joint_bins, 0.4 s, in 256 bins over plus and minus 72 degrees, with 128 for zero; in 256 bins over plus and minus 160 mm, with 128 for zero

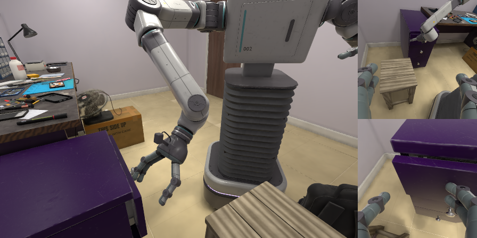R joints 109 35 -133 91 -148 62 32, 694 -328 71, 66 -39 -64, -51 -86 0, 93, tips 0 -55 145, 12 55 147, -12 55 146. L joints 2 47 22 132 -81 74 -125, 447 200 366, 33 -79 -52, -89 -44 11, 126, tips 0 75 145, 12 -74 147, -12 -74 147. Torso joints 136. Camera 1001 -160 423, -88 -24 -42, -25 97 -3

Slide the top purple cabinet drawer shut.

126 129 130 127 127 128 126 188 128 128 128 128 126 127 128 128 128 128 128 128 128 128 128 128 255 128 128 128 128 128 128 128 128 128 129
